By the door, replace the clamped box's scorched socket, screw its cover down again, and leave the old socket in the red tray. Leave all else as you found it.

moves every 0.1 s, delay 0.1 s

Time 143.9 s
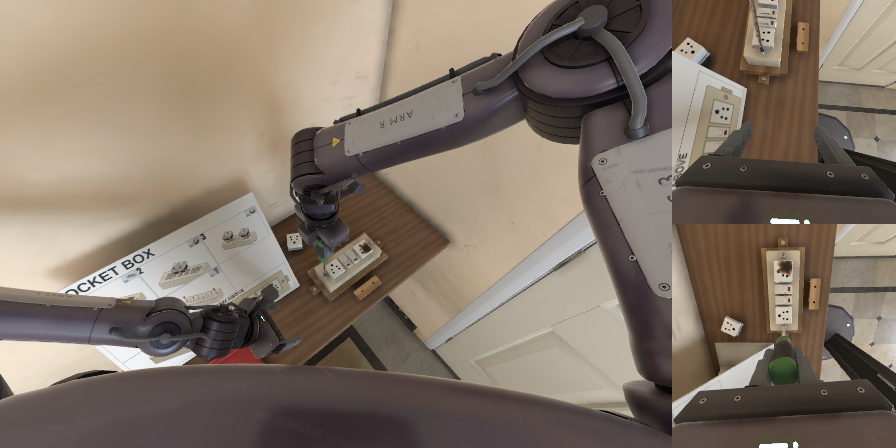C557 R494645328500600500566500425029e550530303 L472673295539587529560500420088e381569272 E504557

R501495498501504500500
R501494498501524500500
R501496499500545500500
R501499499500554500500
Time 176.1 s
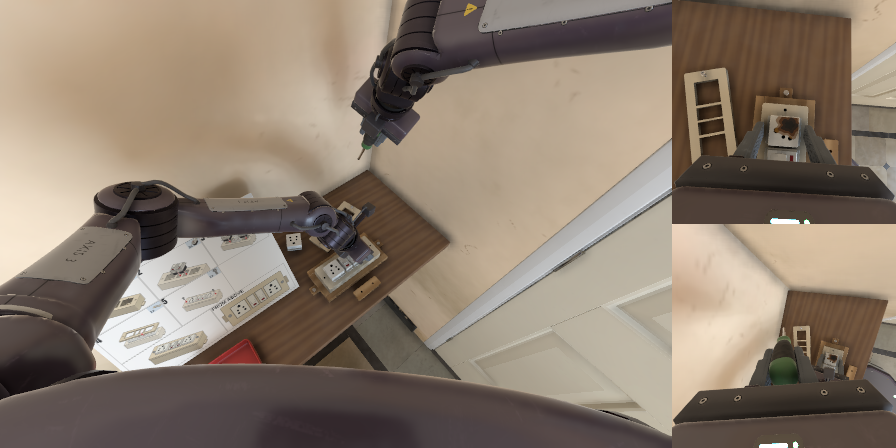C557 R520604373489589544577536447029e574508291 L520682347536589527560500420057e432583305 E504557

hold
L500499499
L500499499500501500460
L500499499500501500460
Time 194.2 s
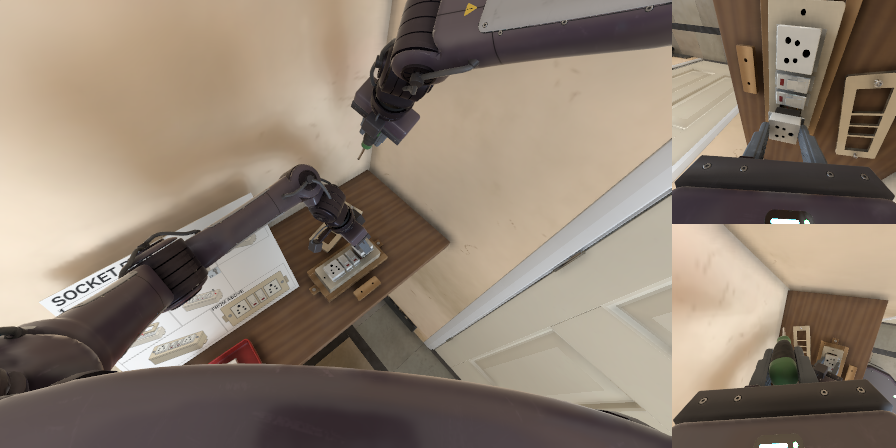C557 R520604373489589544577536447029e574508291 L519675346541591503442524578041e437601292 E504557

L501503499504500503500
L501504499502501502500
L500504499
L500504499501500500500
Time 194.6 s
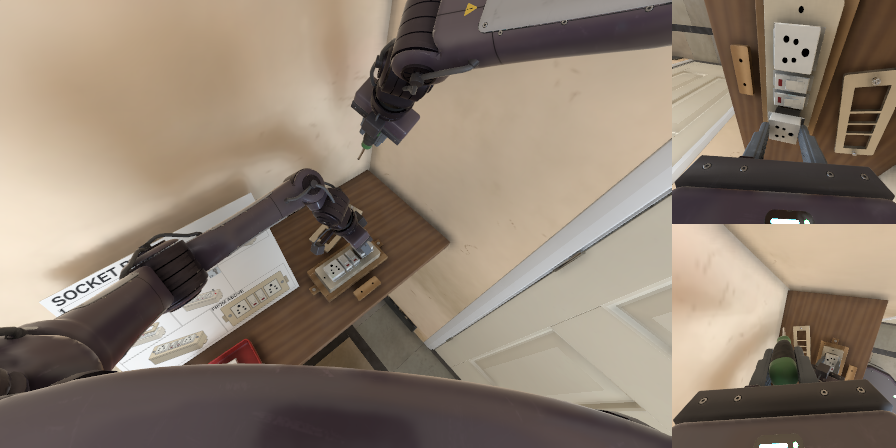C557 R520603373489589544577536447029e574508291 L519677347538592507442518579041e437602292 E504557

L499505498
L499505498
L499505499
L500504499
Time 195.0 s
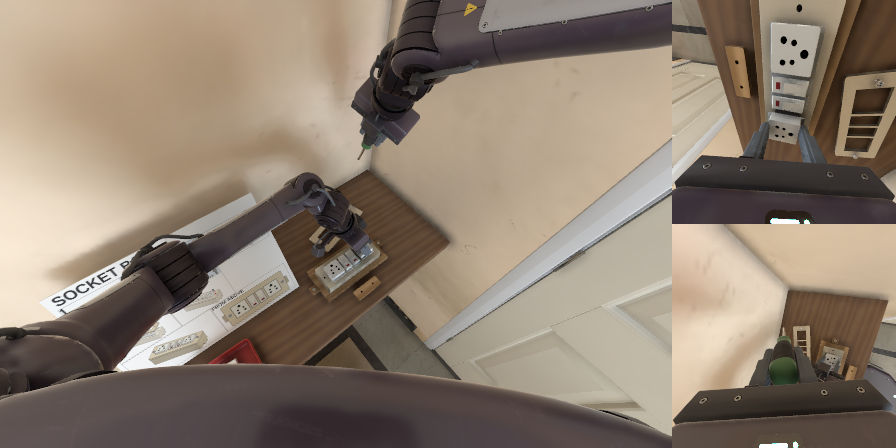C557 R520603373489589544577536447029e574508291 L519679347538592508442517579041e437602292 E504557

L500503499
L500503498
L500501498
hold
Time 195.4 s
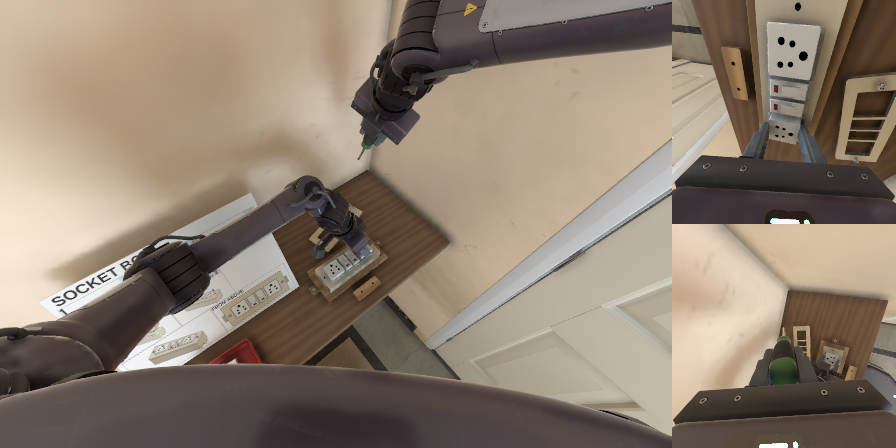C557 R520604373489589544577536447029e574508291 L519681347538592507442517579041e438602291 E504557

hold
hold
L500502499
L500505499
L500506498
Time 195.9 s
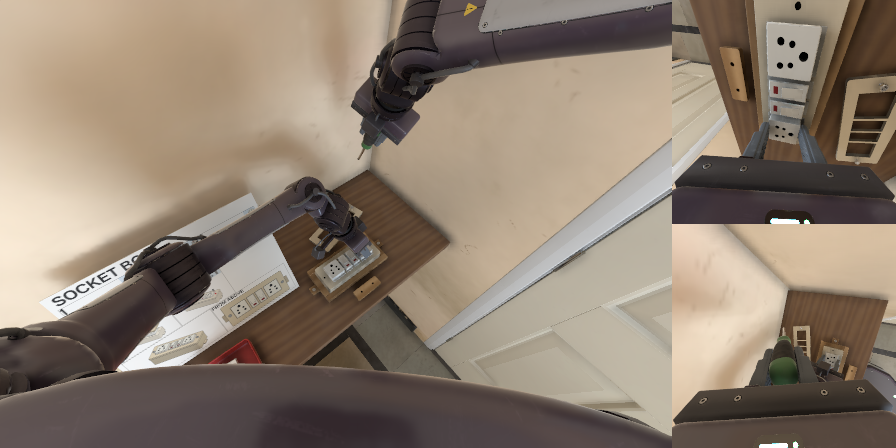C557 R520603373489589544577536447029e574508291 L520682347538592507442517579041e438603291 E504557

L499508498
L499511498
L499513498
hold
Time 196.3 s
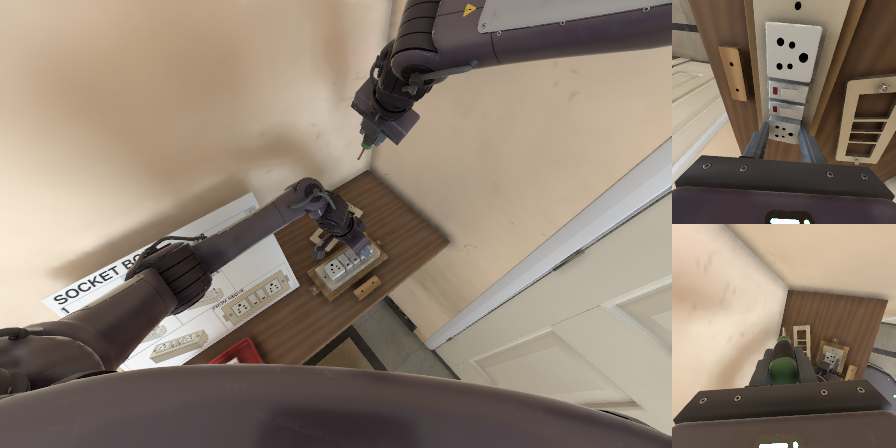C557 R520603373489589545577536447029e574509293 L520682348538592508442517579041e439603292 E504557

L500511498
L500506498
L500500498
L500497498
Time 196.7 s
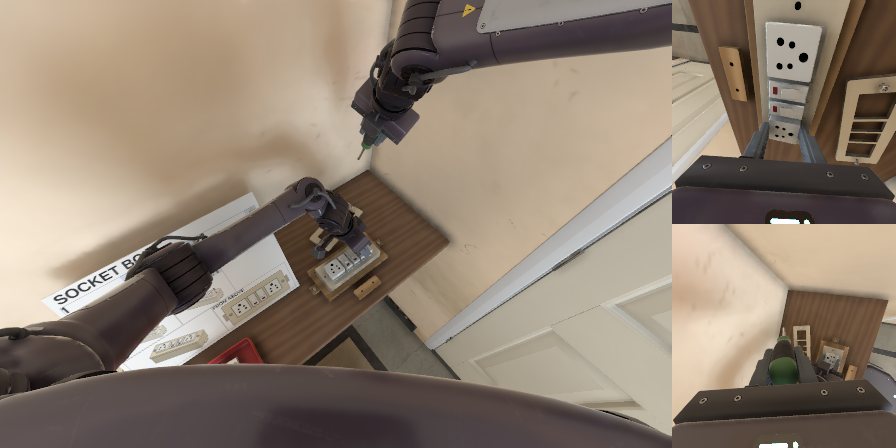C557 R520604373489589544577536447029e574509293 L520682348538592508442517579041e439602292 E504557

L500496498
hold
L500496498
hold
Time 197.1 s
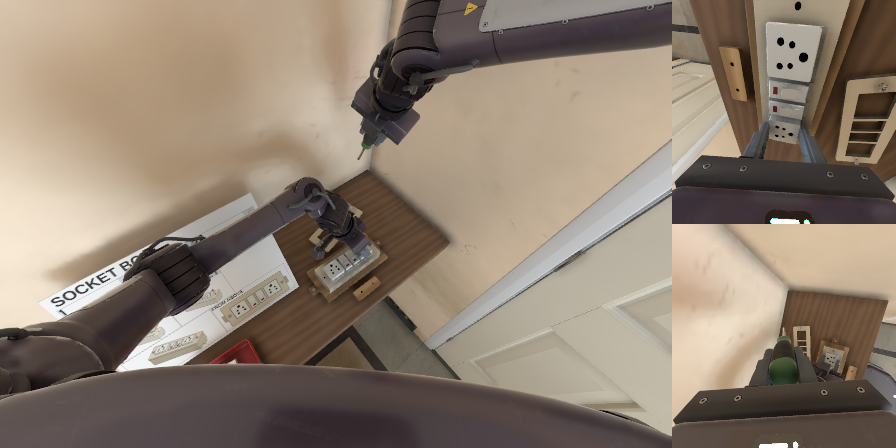C557 R520603372489589544577536447029e574508291 L519681346538592508442517579041e438603291 E504557

hold
L500498499
L500499499
hold
L500500499500500500515
hold
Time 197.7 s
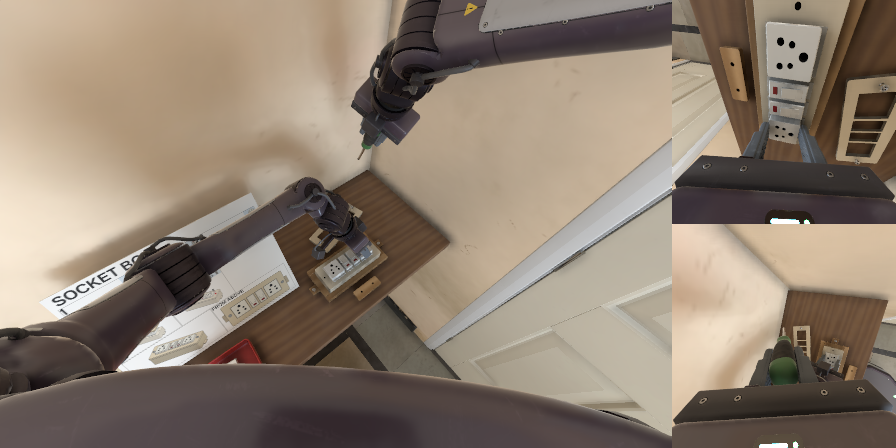C557 R520603373489589544577536447029e574508291 L520682347538592508442517579041e438603291 E504557

hold
hold
hold
hold
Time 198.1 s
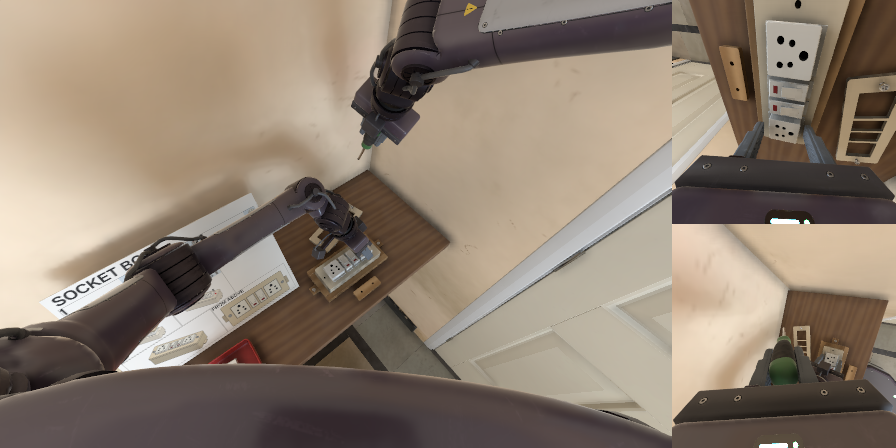C557 R520604373489589544577536447029e574508291 L520682347538592508442517579056e438603291 E504557

L499499498500500500503
L499495498
L499490499501502501516e500493506
L498487501503507501500
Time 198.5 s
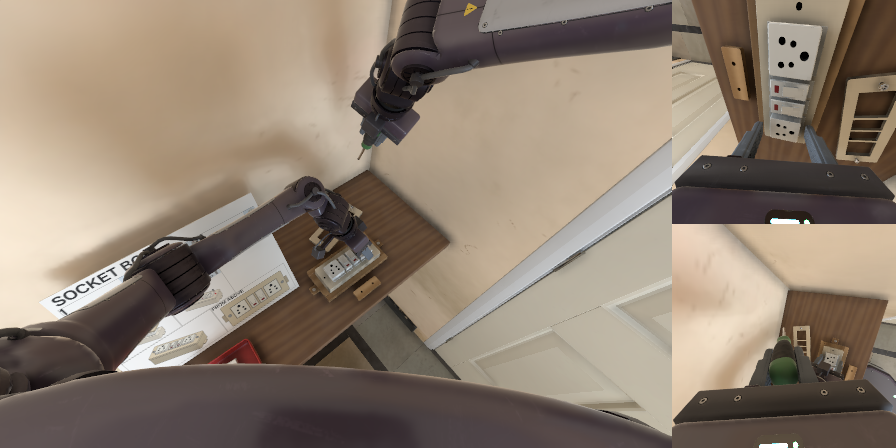C557 R520604373489589544577536447029e574508291 L520681347538592508442517580066e438603291 E504557

L496485504507513502515
L493487507512522504500
L492490510516531505500
L491495512519537506500
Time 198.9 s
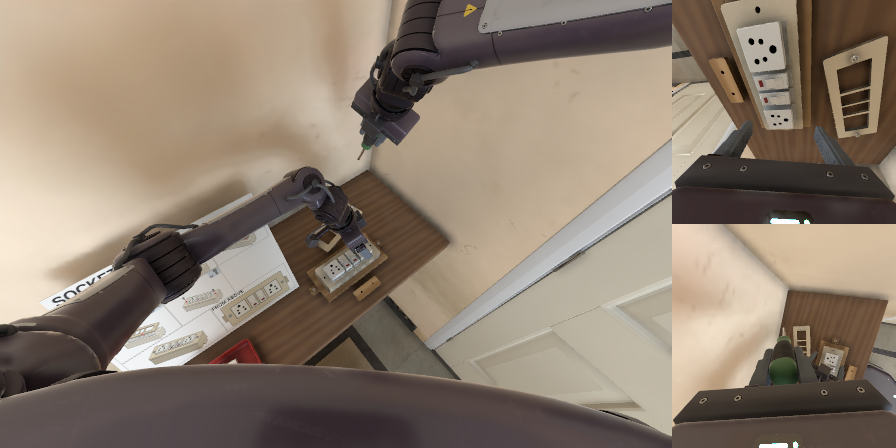C557 R520604373489589544577536447029e574509291 L518675349536593511465503593089e435599294 E504557

L491498513521540507500
L490499514521541508500
L490498514521541509500
L489498514521541510500
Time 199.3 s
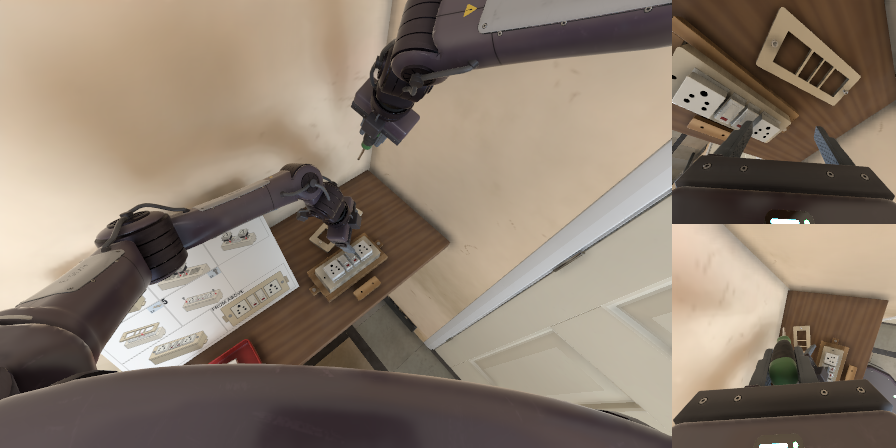C557 R520604373489589544577536447029e574509291 L514675356535592518525473593089e431592299 E504557

L490499513521542511500
L490499513521542512500
L490499513520541513500
L491498514520541514500
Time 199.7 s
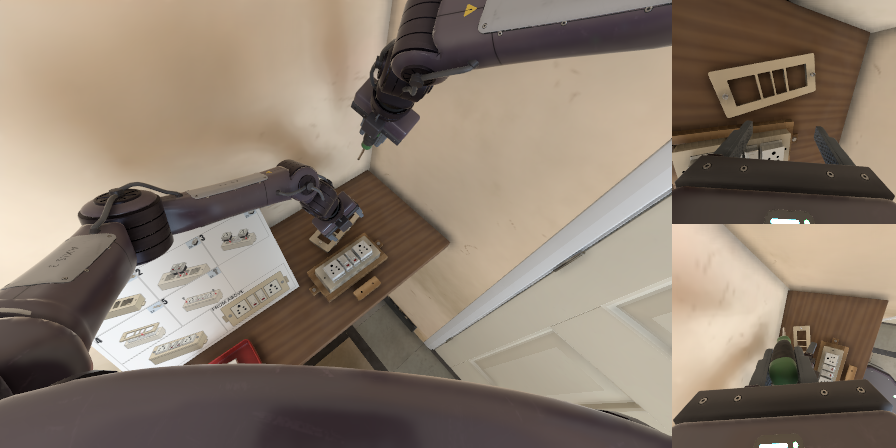C557 R520604373489589544577536447029e574508291 L509675362533591526578459547089e429585303 E504557

L491498514520541514500e504480511
L490499513519540515500
L490499513519539516500
L492498511517535515500
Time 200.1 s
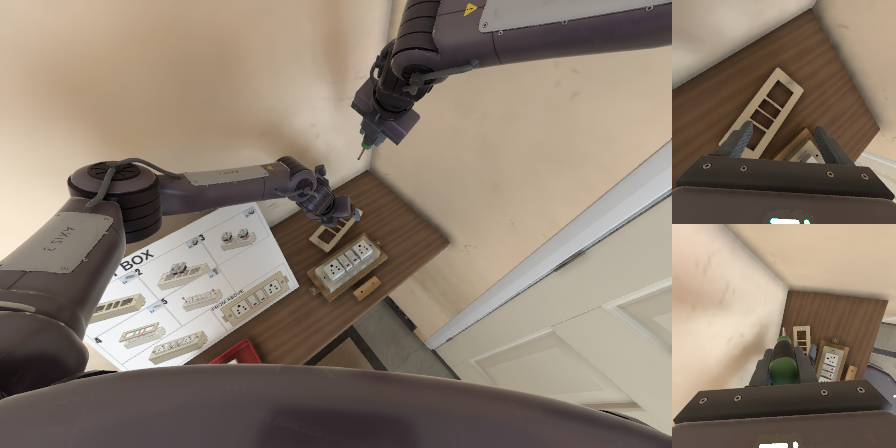C557 R520604373489589544577536447029e574508291 L505674369531589533595475481089e429576307 E504557

L493498509514530513500
L495499506511521509500
L496499504507513506500
L498499501503507503500
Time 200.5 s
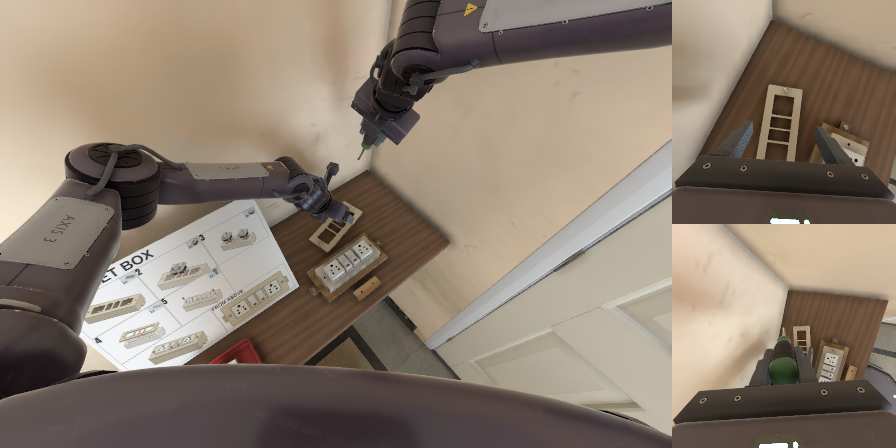C557 R520604372489589544577536447029e574508291 L502674373530587538582498442089e430571309 E504557

hold
hold
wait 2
L500502499
L500507499
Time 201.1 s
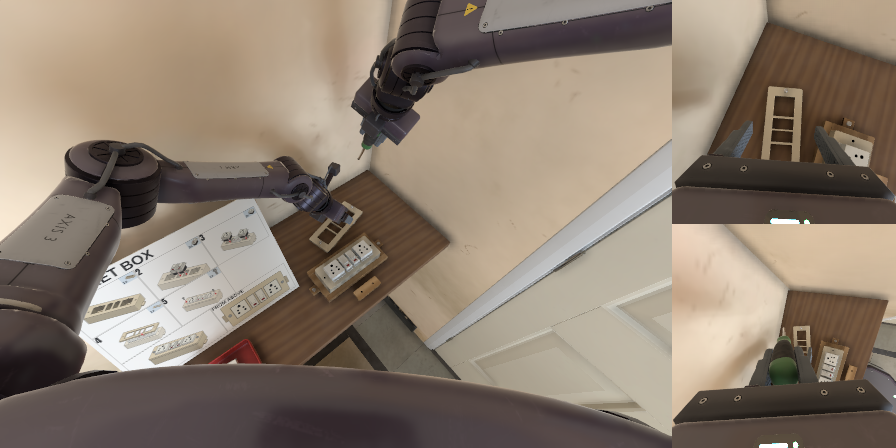C557 R520604372489589544577536447029e574508291 L502674373530587538579500439089e430570310 E504557

L500513498
L500518498501499500500
L500522498
L500524498
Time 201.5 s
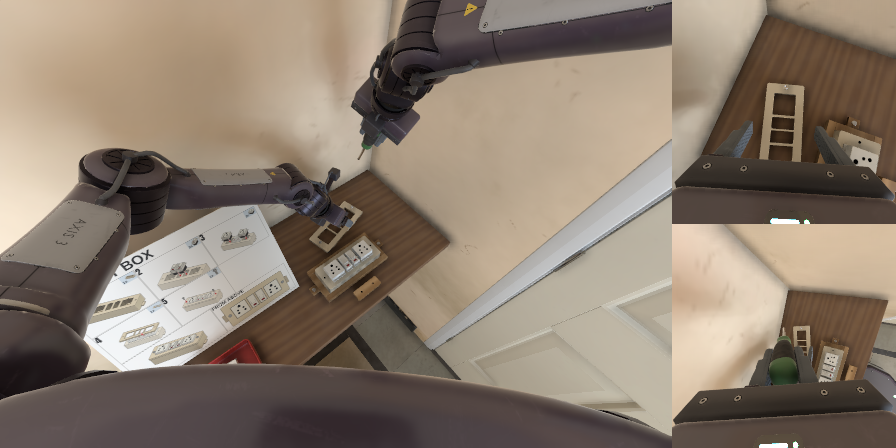C557 R520604373489589544577536447029e574508291 L502680373530587539580500439089e433574309 E504557

L500521498
L500516499
L500510499
L499506498
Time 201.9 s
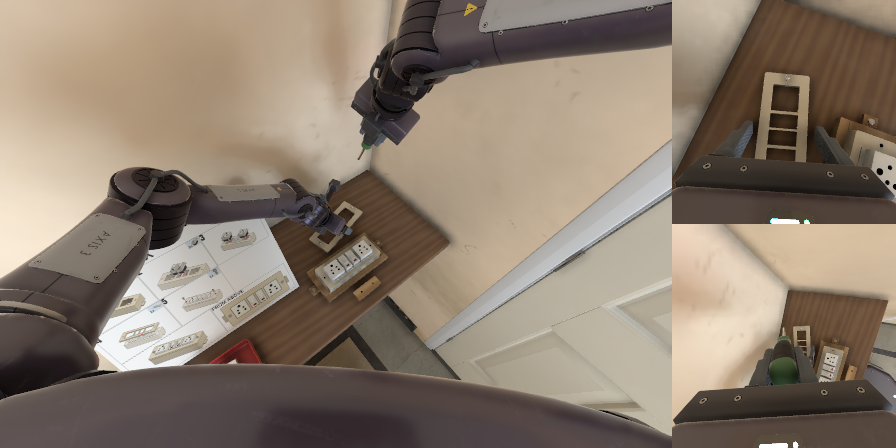C557 R520604372489589544577536447029e574508291 L502689373530587539580500440089e438580307 E504557

hold
hold
L500499499500500500497
hold
hold
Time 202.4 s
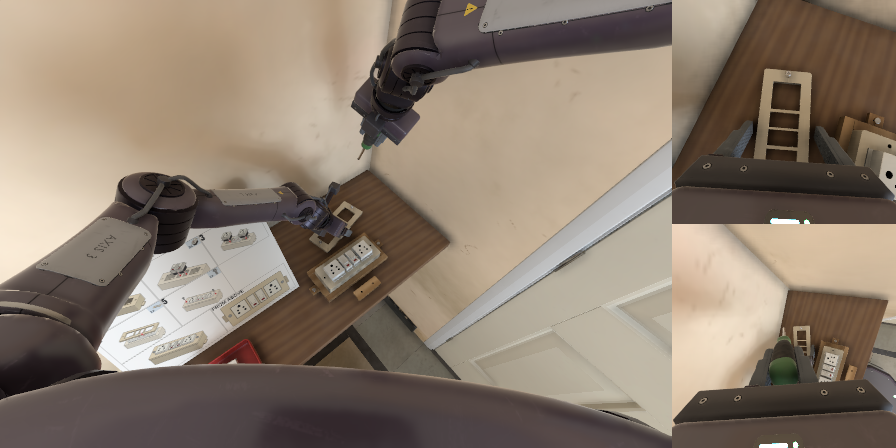C557 R520604373489589544577536447029e574508291 L502691373530587539580500440089e439581306 E504557

hold
L500499498501500500497
hold
L499499499500500500497
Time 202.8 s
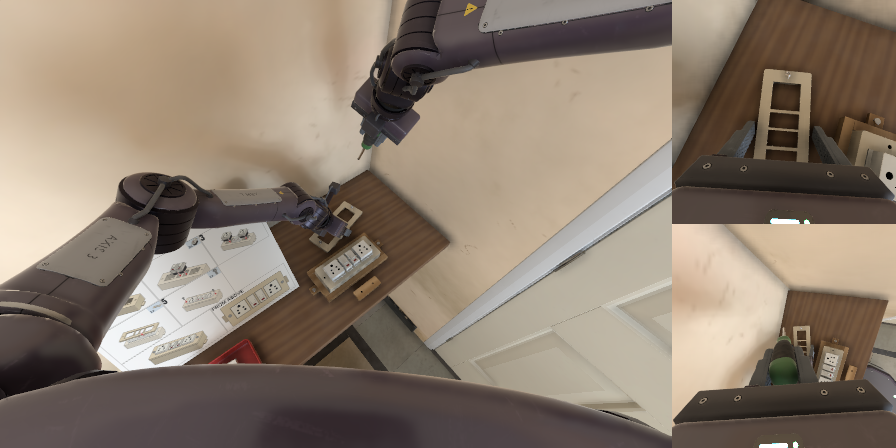C557 R520604373489589544577536447029e574508291 L502691373530587539580500440083e438581306 E504557

hold
L500498499500500500497
hold
L500499498500500500497
